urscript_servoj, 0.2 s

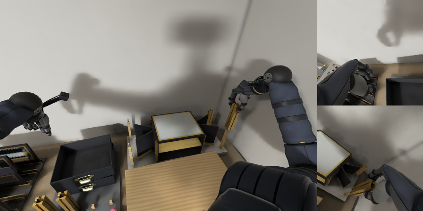R joints -31 52 78 104 59 -95 -1, 263 -685 303, -2 -2 -100, 85 -52 0, 22, tips 15 27 125, 23 64 125, 6 64 126, -10 43 56, -22 42 51. L joints 91 1 -93 51 57 -68 63, 732 -14 270, 5 2 -100, -99 -10 -6, 17, tips 15 -31 125, 24 -63 126, 6 -63 126, -10 -40 66, -22 -39 59. Torso joints 760. Base. Head -43 35. Camera 115 -60 689, 60 -56 -57, -68 -73 0
servoj([-0.5416, 0.9154, 1.3683, 1.8076, 1.0237, -1.6616, -0.0226]) # right
rq_move(197) # right
set_thumb([0.015, 0.027, 0.125]) # right
set_index([0.023, 0.064, 0.125]) # right
set_middle([0.006, 0.064, 0.126]) # right
set_ring([-0.010, 0.043, 0.056]) # right
set_little([-0.022, 0.042, 0.051]) # right
servoj([1.5930, 0.0169, -1.6252, 0.8875, 1.0003, -1.1849, 1.1017]) # left
rq_move(210) # left
set_thumb([0.015, -0.031, 0.125]) # left
set_index([0.024, -0.063, 0.126]) # left
set_middle([0.006, -0.063, 0.126]) # left
set_ring([-0.010, -0.040, 0.066]) # left
set_little([-0.022, -0.039, 0.059]) # left
set_torso([0.760])
set_base([0.000, 0.000, 0.0000])
set_head([-0.7507, 0.6098])

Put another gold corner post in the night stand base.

servoj([-0.5390, 0.8813, 1.3378, 1.8127, 1.0072, -1.6246, -0.0320]) # right
rq_move(237) # right
set_thumb([0.016, 0.049, 0.118]) # right
set_index([0.022, 0.054, 0.122]) # right
set_middle([0.006, 0.052, 0.121]) # right
servoj([1.5931, 0.0173, -1.6252, 0.8883, 1.0002, -1.1851, 1.1021]) # left
set_middle([0.006, -0.064, 0.126]) # left
set_little([-0.022, -0.039, 0.060]) # left
set_base([0.000, 0.000, -0.0003])
